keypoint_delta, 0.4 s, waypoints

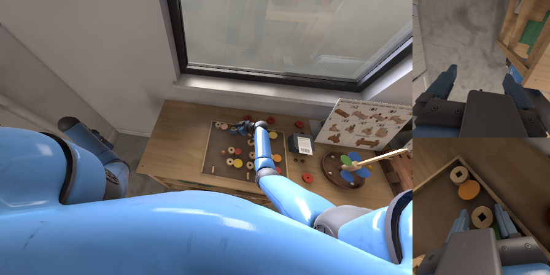R 193 816 514, -51 74 44, 65 0 76, 53. L -605 732 340, 0 100 0, 99 0 -15, 94. Base. Camera 1650, 0 88 48, 100 0 0

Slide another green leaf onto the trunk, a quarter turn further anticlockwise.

R499505500501499501502499500 L500500500 B500500500
